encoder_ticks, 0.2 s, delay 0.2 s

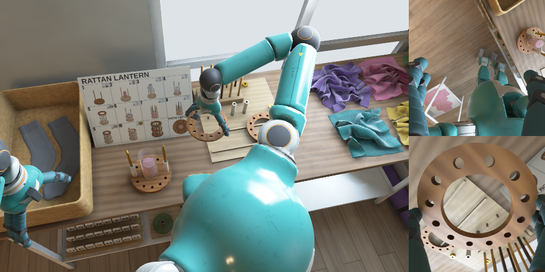R joints 102 96 -93 138 96 -73 57, 314 -288 195, 0 0 -100, 100 9 0, 126, tips 0 -83 141, 12 82 142, -12 82 142. L joints 129 87 -70 107 -51 115 -15, 327 273 496, 0 -1 -100, 27 -96 1, 126, tips 0 75 145, 12 -74 147, -12 -74 147. Torso joints 470. Base. Camera -57 245 1162, 30 -42 -85, -78 -63 4
3208,3136,985,3620,3138,1216,2694,126,0,-83,141,12,82,142,-12,82,142,3514,3040,1251,3269,1472,3357,1873,126,0,75,145,12,-74,147,-12,-74,147,470,0,0,2048

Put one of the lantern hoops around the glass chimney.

3288,2942,1041,3541,3224,1165,2833,126,0,-67,147,12,70,147,-12,70,147,3514,3041,1252,3269,1473,3357,1873,126,0,75,145,12,-74,147,-12,-74,147,470,0,0,2048
